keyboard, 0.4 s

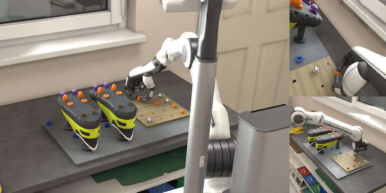R 10 946 1919, 0 100 0, -88 -1 48, 1, tips 24 49 155, 26 81 157, 9 62 94, -14 58 83, -30 58 75. Base. Camera 981, 2 44 90, 100 -4 0

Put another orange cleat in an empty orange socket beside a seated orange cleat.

> a27 r55 s33 x1 middle 0 2 -3 ring -1 2 -2 little -1 1 -2
